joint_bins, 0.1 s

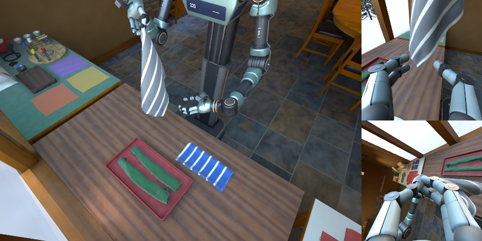R joints 23 4 133 54 -98 129, 496 -65 1376, 49 77 -41, 27 -58 -77, 0, tips 0 -5 143, 12 6 145, -12 3 145. L joints -3 17 87 94 -72 -2, 464 128 1051, 29 -92 -25, -95 -30 0, 49, tips 0 34 146, 12 -33 147, -12 -32 147. Torso joints 931. Base. Camera 981 510 1724, -49 -38 -78, -61 79 0

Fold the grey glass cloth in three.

127 129 128 129 130 141 0 128 128 128 128 128 128 128 128 128 128 128 128 128 128 128 100 128 128 128 128 128 128 128 128 128 128 128 128 128
